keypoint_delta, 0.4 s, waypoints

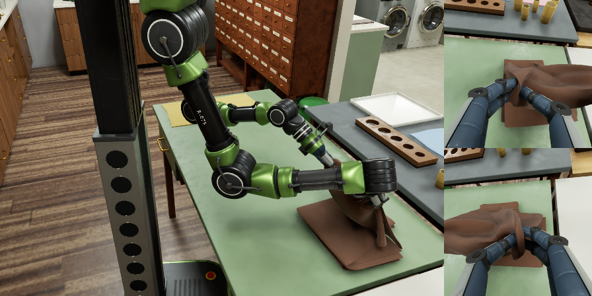R 427 676 839, 45 83 34, 44 12 -89, 0, tips 0 -7 143, 12 9 146, -12 8 145. L 351 677 1012, 64 75 14, 26 -4 -96, 0, tips 0 7 141, 12 -7 145, -12 -9 145. Base. Camera 1687, 0 52 85, 100 0 0

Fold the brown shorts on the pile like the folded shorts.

R531459509512490507513490507t500504498i500494498m500496498 L533457511507492504507492504t500487494i500512495m500512495 B500500500
